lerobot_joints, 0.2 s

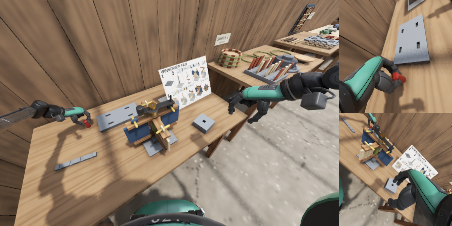R joints -1 62 23 132 83 -83 -8, 381 -281 291, 0 1 -100, 76 64 0, 50, tips 15 14 124, 24 79 125, 6 79 125, -10 40 66, -22 39 59. L joints 73 50 -97 34 141 -45 -71, 588 482 46, 0 0 -100, -87 50 0, 14, tips 15 -32 123, 24 -61 125, 6 -62 124, -10 -40 61, -21 -40 56. Torso joints 277. Base. Head -3 41. Camera 123 -5 591, 68 -4 -73, -6 -100 1
{"right_j1.pos": -0.8, "right_j2.pos": 61.8, "right_j3.pos": 23.4, "right_j4.pos": 131.7, "right_j5.pos": 83.5, "right_j6.pos": -83.3, "right_j7.pos": -7.8, "right_grip.pos": 52, "right_thumb_x.pos": 14.7, "right_thumb_y.pos": 14.4, "right_thumb_z.pos": 124.0, "right_index_x.pos": 23.8, "right_index_y.pos": 79.3, "right_index_z.pos": 125.2, "right_middle_x.pos": 6.1, "right_middle_y.pos": 79.3, "right_middle_z.pos": 124.9, "right_ring_x.pos": -9.7, "right_ring_y.pos": 39.8, "right_ring_z.pos": 66.0, "right_little_x.pos": -21.5, "right_little_y.pos": 39.2, "right_little_z.pos": 59.3, "left_j1.pos": 72.9, "left_j2.pos": 50.2, "left_j3.pos": -96.7, "left_j4.pos": 34.2, "left_j5.pos": 140.9, "left_j6.pos": -45.2, "left_j7.pos": -70.9, "left_grip.pos": 15, "left_thumb_x.pos": 15.1, "left_thumb_y.pos": -32.3, "left_thumb_z.pos": 123.0, "left_index_x.pos": 24.3, "left_index_y.pos": -61.4, "left_index_z.pos": 125.0, "left_middle_x.pos": 6.0, "left_middle_y.pos": -61.8, "left_middle_z.pos": 124.3, "left_ring_x.pos": -9.8, "left_ring_y.pos": -40.0, "left_ring_z.pos": 61.4, "left_little_x.pos": -20.7, "left_little_y.pos": -39.8, "left_little_z.pos": 55.5, "t1.pos": 276.9, "forward.pos": 0.0, "left.pos": 0.0, "turn_left.pos": 0.0, "pan.pos": -3.4, "tilt.pos": 41.5}

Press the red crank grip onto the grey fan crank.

{"right_j1.pos": -0.8, "right_j2.pos": 61.8, "right_j3.pos": 23.4, "right_j4.pos": 131.7, "right_j5.pos": 83.5, "right_j6.pos": -83.3, "right_j7.pos": -7.8, "right_grip.pos": 52, "right_thumb_x.pos": 14.8, "right_thumb_y.pos": 14.4, "right_thumb_z.pos": 124.0, "right_index_x.pos": 23.8, "right_index_y.pos": 79.4, "right_index_z.pos": 125.2, "right_middle_x.pos": 6.1, "right_middle_y.pos": 79.4, "right_middle_z.pos": 124.8, "right_ring_x.pos": -9.8, "right_ring_y.pos": 39.8, "right_ring_z.pos": 66.0, "right_little_x.pos": -21.3, "right_little_y.pos": 39.3, "right_little_z.pos": 59.4, "left_j1.pos": 73.0, "left_j2.pos": 50.3, "left_j3.pos": -96.7, "left_j4.pos": 34.3, "left_j5.pos": 140.9, "left_j6.pos": -45.2, "left_j7.pos": -70.8, "left_grip.pos": 0, "left_thumb_x.pos": 17.1, "left_thumb_y.pos": -50.3, "left_thumb_z.pos": 117.0, "left_index_x.pos": 22.3, "left_index_y.pos": -49.4, "left_index_z.pos": 121.0, "left_middle_x.pos": 6.0, "left_middle_y.pos": -51.8, "left_middle_z.pos": 120.3, "left_ring_x.pos": -9.8, "left_ring_y.pos": -40.0, "left_ring_z.pos": 58.4, "left_little_x.pos": -20.8, "left_little_y.pos": -39.5, "left_little_z.pos": 54.2, "t1.pos": 277.0, "forward.pos": 0.0, "left.pos": -0.1, "turn_left.pos": 0.0, "pan.pos": -3.4, "tilt.pos": 41.5}
